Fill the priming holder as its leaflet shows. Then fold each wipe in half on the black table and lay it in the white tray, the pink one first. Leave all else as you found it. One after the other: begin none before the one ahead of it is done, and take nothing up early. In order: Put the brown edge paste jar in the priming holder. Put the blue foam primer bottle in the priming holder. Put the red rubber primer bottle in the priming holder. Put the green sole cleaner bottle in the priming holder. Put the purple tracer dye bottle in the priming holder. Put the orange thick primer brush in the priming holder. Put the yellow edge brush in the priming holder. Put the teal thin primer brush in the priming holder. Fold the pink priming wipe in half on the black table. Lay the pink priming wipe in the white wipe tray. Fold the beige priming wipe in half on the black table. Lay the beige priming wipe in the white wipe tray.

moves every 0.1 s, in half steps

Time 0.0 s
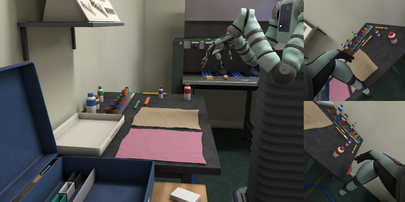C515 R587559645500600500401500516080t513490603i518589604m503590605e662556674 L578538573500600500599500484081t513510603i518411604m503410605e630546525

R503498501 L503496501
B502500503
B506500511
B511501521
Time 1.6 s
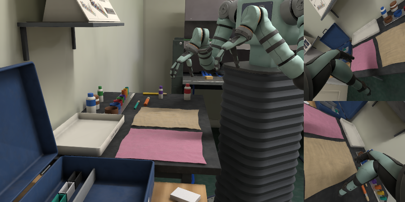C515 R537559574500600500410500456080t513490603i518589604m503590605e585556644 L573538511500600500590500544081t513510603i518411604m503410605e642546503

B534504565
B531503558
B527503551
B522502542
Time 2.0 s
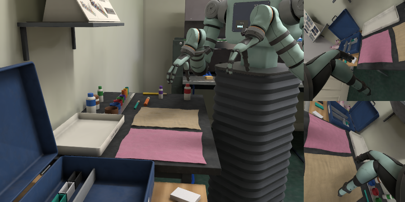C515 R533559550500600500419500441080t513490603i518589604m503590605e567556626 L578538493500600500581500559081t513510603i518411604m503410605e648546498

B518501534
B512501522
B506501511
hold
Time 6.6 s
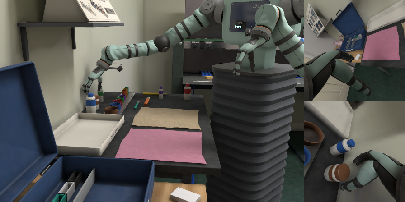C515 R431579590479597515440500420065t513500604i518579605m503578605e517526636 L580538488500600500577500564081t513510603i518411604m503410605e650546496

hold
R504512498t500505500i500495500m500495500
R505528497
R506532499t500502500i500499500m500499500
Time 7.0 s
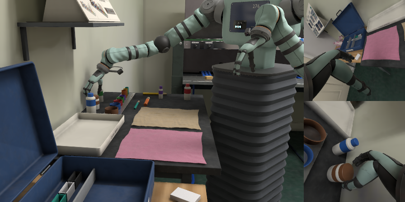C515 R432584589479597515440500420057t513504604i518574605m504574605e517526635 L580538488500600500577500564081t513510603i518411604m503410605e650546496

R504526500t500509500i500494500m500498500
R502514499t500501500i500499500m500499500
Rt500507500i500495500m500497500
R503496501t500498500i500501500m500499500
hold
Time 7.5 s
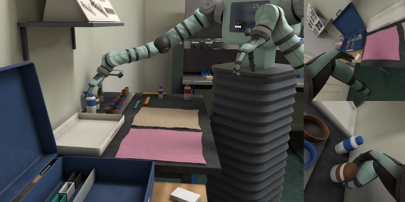C515 R432587589479597515440500420050t513509605i518571605m504573605e517527632 L580538488500600500577500564081t513510603i518411604m503410605e650546496

Rt500497500i500502500
Rt500498500
hold
R503494501
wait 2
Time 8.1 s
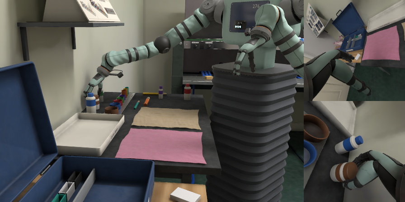C515 R432587590479597515440500420054t513506605i518573605m504573605e517527633 L580538488500600500577500564081t513510603i518411604m503410605e650546496

hold
Rt500505500i500495500m500495500
hold
Ri500495500m500495500
Rt500504500i500495500m500495500
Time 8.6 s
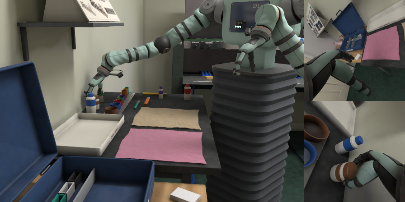C515 R431587590479597515440500420044t513510605i518568605m504567605e517527633 L580538488500600500577500564081t513510603i518411604m503410605e650546496

Rt500504500i500499500
Rt500503500i500498500m500499500
Rt501510499i500493499m500498499
Rt501518497i500488498m500495498
Rt501519496i500488498m500494498
Rt501520496i499486498m500492498
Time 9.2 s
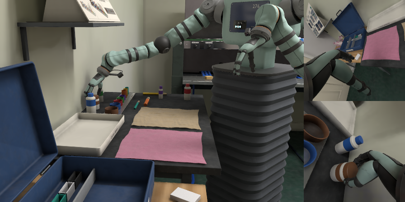C515 R431587590479597515440500420041t512512604i518567605m503566605e517527633 L580538488500600500577500564081t513510603i518411604m503410605e650546496

hold
Rm500493499
hold
R507486501
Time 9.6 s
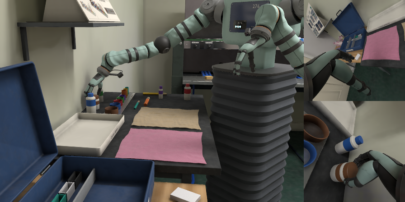C515 R432587590479597515440500420041t512512604i517567605m503565605e517527633 L580538488500600500577500564081t513510603i518411604m503410605e650546496

R512468501500496500500
R527452491500488500500
R550444480500478500500
R566450463500472500500
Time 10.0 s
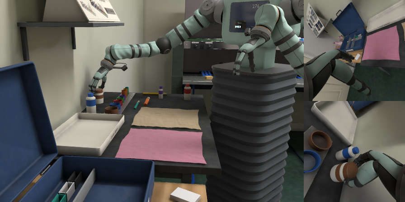C515 R439577586477597513450500413041t512512604i517566605m503565605e519528641 L580538488500600500577500564081t513510603i518411604m503410605e650546496

R572464447499468498500
R570482434499468498500
R564496426499472498500
R550504433499478498500
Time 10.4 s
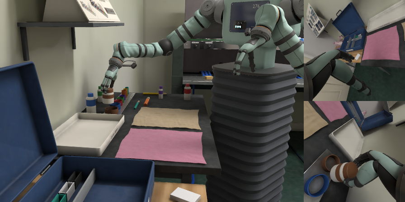C515 R452575573476597508469500405041t512512604i517566605m503565605e521531642 L581538488500600500577500564081t513510603i518411604m503410605e650546496

R534508452500486500500
R520506472
R508500489500498500500
hold
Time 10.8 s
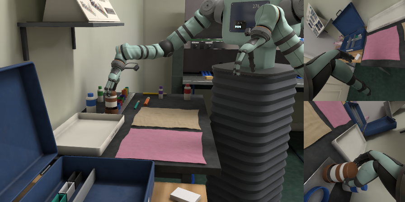C515 R456576566475597507475500403041t512512604i517566605m503565605e522532638 L580538488500600500577500564081t513510603i518411604m503410605e650546496

hold
hold
R503508501497500499500
R503520501496500497500
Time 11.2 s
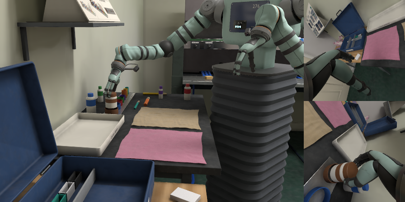C515 R456579566476597506475499403041t512512604i517566605m503565605e522533638 L580538488500600500577500564081t513510603i518411604m503410605e650546496

R503526501
R503526501
R503520501
R503514501
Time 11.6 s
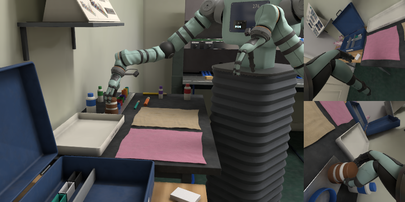C515 R456584566477597505475499403041t512512604i517566605m503565605e523534637 L580538488500600500577500564081t513510603i518411604m503410605e650546496

R503506501
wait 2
Rt501510499i500493499m500496499
Rt499500500i500499500m500499500
Rt500499500i500501500m500501500
Rt500499500i500502500m500502500
Rt500499500i500502500m500503500
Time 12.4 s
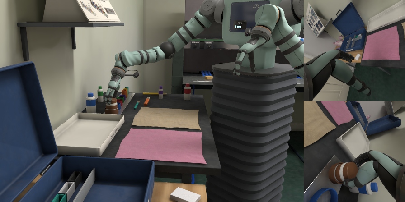C515 R456585566477597505475499403046t512510604i518569605m503567605e523534636 L581538488500600500577500564081t513510603i518411604m503410605e650546496

Rt500498500i500503500m500503500
Rt500494500i500506500m500506500
Rt501495500i500504500
hold
Rt500499500
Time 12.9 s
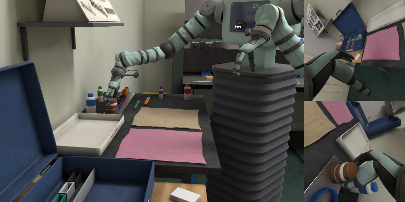C515 R456585566477597505475499403056t512504605i518573605m503573605e523534636 L581538488500600500577500564081t513510603i518411604m503410605e650546496

Rm501501500
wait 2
R502478499500504500500t500498500i500503500m500503500
R500458500501508502500
R489440501501516502500i500502500e493490499
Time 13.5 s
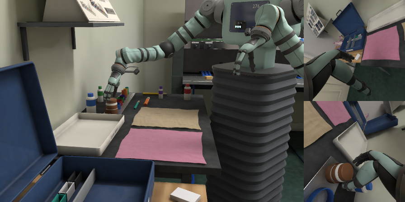C515 R456579566476597507470500404060t512503605i518576605m504576605e523534637 L580538488500600500577500564081t513510603i518411604m503410605e650546496

R474430502500524500500
R454440502501530502500
R436458502501530502500
R426480503501528502500
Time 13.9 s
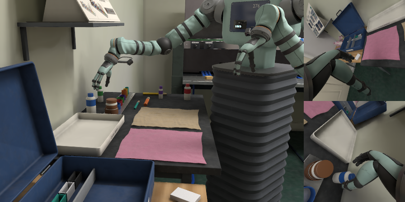C515 R444568567478597512450499413060t512503605i518576605m504576605e518529632 L581538488500600500577500564081t513510603i518411604m503410605e651546496

R427500505503526501500
R445510505503518501500
R467514505501510502500
R486508503
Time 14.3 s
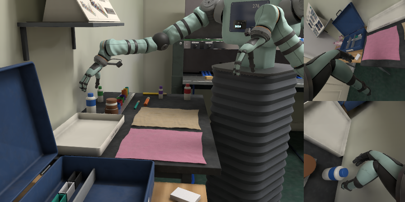C515 R433572568480597516440501420060t512503605i518576605m504576605e514522622 L580538488500600500577500564081t513510603i518411604m503410605e651546496

hold
hold
hold
R503514501t500503500i500497500m500497500
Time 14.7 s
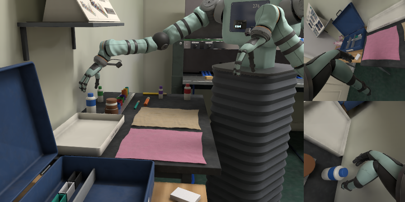C515 R433572568479597516440500420060t512503605i518576605m504576605e514522621 L581538488500600500577500564081t513510603i518411604m503410605e651546496

R503532501t500505500i500495500m500495500
R503540501m500495500
R504542503t500503500i500498500m500499500
R504536503t501510500i500494500m500497500
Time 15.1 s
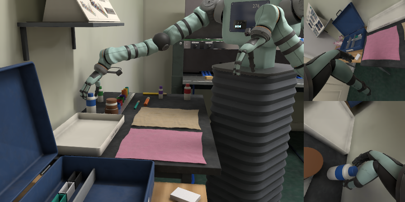C515 R433582568480597516440500420051t513508605i518571605m504572605e515522618 L580538488500600500577500564081t513510603i518411604m503410605e651546496

R503528501t500502500i500498500m500499500
R503514501t500499500i500501500
R503500501501502502500i500502500
hold
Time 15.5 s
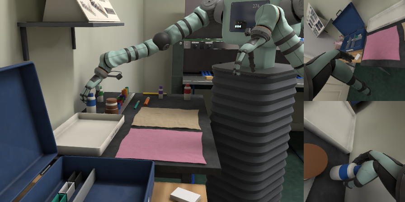C515 R432585568479596516440500420049t513509605i518570605m504571605e515521615 L581538488500600500577500564081t513510603i518411604m503410605e651546496

hold
Rt500503500i500497500m500497500
Rt500505500i500495500m500495500
Ri500495500m500495500
Rt500504500i500495500m500495500
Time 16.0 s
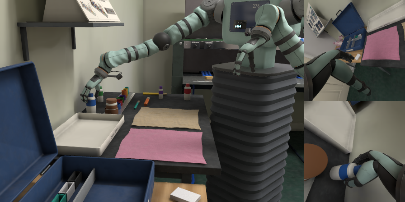C515 R432585568479596516440500420043t513512605i518567605m504567605e515522615 L581538488500600500577500564081t513510603i518411604m503410605e651546496

Rt500504500i500495500m500495500
Ri500497500m500499500
Rt501511498i500494499m500498499
Rt501519496i500489498m500496498
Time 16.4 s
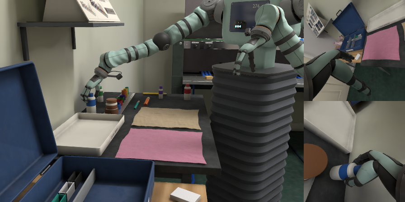C515 R432585568479596516440500420037t513514605i518564605m504563605e515522615 L581538488500600500577500564081t513510603i518411604m503410605e651546496

Rt501519496
Rt501519496i499485497m500493499
Rt502519496m500493499
hold
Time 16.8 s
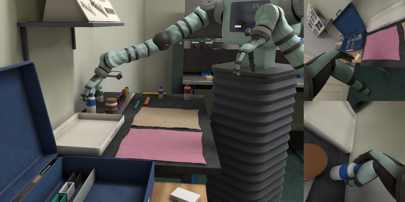C515 R432585568479596516440500420035t512515604i518564605m503562605e515522615 L581538488500600500577500564081t513510603i518411604m503410605e651546496

hold
R507480505
R512464514498502501500
R525452528498510501500
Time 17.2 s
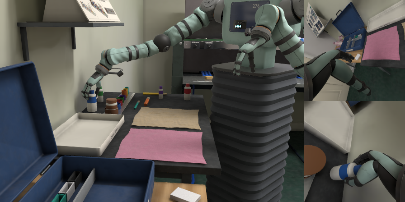C515 R434580570479596516438500421035t513515604i518564605m503562605e516524620 L580538488500600500577500564081t513510603i518411604m503410605e651546496

R543448541500518500500t502518496i500487497
R560456549498522501500m500495498
R570470548498524501500m500495499
R576486541499524498500i499488498
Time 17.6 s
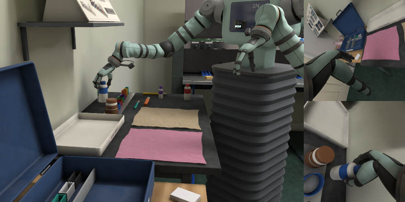C515 R447573580481596518426498433035t513515604i518563605m503562605e523533639 L581538488500600500577500564081t513510603i518411604m503410605e651546496

R575498530499520498500
R558506518
R538510510500504500500
R520508504
